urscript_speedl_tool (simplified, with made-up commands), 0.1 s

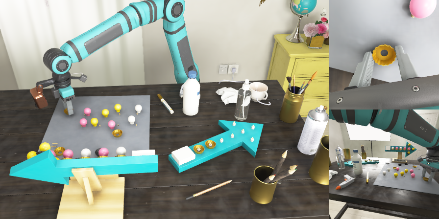R -405 808 1080, 0 100 0, 56 0 -83, 38. Camera 834, 0 60 80, 100 0 0

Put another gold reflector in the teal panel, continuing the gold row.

speedl(in_tool([0.012, 0.014, -0.147, 0.00, 0.00, 0.00]), a=5)
rq_move(174)
